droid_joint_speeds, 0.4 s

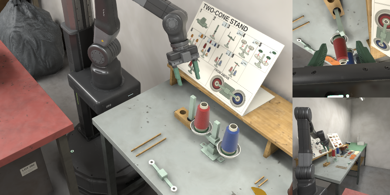R joints -25 12 100 -18 45 54, 517 95 1023, 46 -2 -89, 29 95 13, 64. Torso joints 372. Base. Camera 1271 -694 1888, -59 46 -66, 61 79 -1

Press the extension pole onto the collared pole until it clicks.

[-0.02, 0.07, 0.26, -0.21, -0.41, -0.44, 0.41, 0.000, 0.000, 0.000, 0.000]
